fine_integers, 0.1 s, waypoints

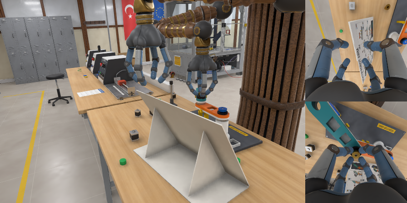R 416 122 191, 0 0 -100, 31 95 0, 31, tips 0 -25 179, 25 0 179, 0 25 179, -25 0 179. L 714 286 328, 0 0 -100, -61 -79 0, 70, tips 0 45 179, 45 0 179, 0 -45 178, -45 0 179. Base. Camera 890 993 491, -24 -91 -33, -96 27 -6
41569,12232,19061,4960,30996,-53,3084,0,-2545,17872,2499,29,17883,-49,2499,17907,-2489,-8,17891,71434,28554,32764,29754,-10058,-18,7009,0,4511,17875,4466,-1,17868,-24,-4458,17846,-4458,15,17867,0,0,0

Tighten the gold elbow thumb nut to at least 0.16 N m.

41590,12196,19087,-4163,31109,-63,3090,0,-2578,17871,2473,34,17820,-30,2455,17897,-2446,-25,17904,71443,28605,32775,29731,-10060,-17,6998,0,4474,17808,4478,-1,17862,-26,-4467,17840,-4452,15,17862,-14,30,10
